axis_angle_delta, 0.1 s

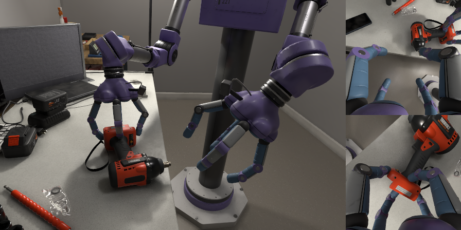R 647 -237 56, 20 21 -96, 58 -81 -5, 97, tips 0 -58 179, 31 -1 171, 2 58 179, -26 0 170. L 733 81 143, 25 -52 -82, -15 -86 50, 122, tips 0 71 179, 71 0 179, 0 -71 179, -70 0 179. Camera 1173 144 466, -83 -31 -46, -39 92 7

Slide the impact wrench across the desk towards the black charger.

right position: -0.3 -5.0 0.0; rotation: -0.71 0.70 0.07 0.5; gripper: 8.2; thumb: 0.0 2.3 -0.6; index: 0.0 0.2 0.1; middle: -0.3 -3.1 -1.0; ring: -0.6 0.0 0.2
left rotation: 0.83 0.19 0.53 0.1; gripper: 12.2; thumb: 0.0 0.1 0.0; index: 0.0 0.0 0.0; middle: 0.0 0.0 0.0; ring: 0.0 0.0 0.0
